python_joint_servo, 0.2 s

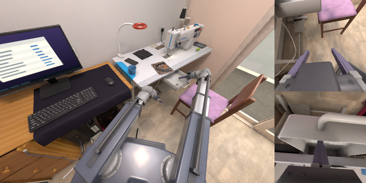R joints 21 134 159 43 -73 -73, 816 -302 690, 50 50 -71, -71 71 0, 0. L joints -22 2 16 18 -58 -31, 532 -90 665, 39 -43 -81, -74 -67 0, 80. Torso joints 369. Camera 37 12 1316, 64 11 -76, 17 -99 0
right.servo_j([0.370, 0.134, 0.159, 0.743, -1.279, -1.269])
right.gripper.move(0.000)
left.servo_j([-0.383, 0.002, 0.016, 0.307, -1.015, -0.542])
left.gripper.move(0.080)
torso.move(0.369)

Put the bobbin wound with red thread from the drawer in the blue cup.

right.servo_j([0.407, 0.123, 0.148, 0.741, -1.307, -1.294])
